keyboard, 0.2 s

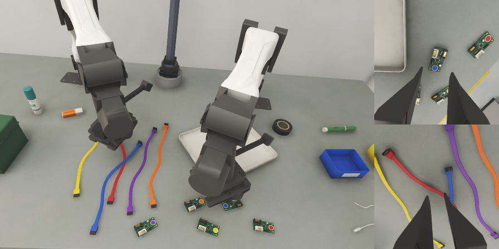R -125 503 452, -1 100 8, 91 4 -40, 23. L 158 507 294, 14 99 -7, 40 -12 -91, 41. Camera 570, 6 71 70, 100 -9 0

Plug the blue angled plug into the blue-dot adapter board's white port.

R> d22 f17 w2 e1 L> a6 f16 s7 i1 e5 l1
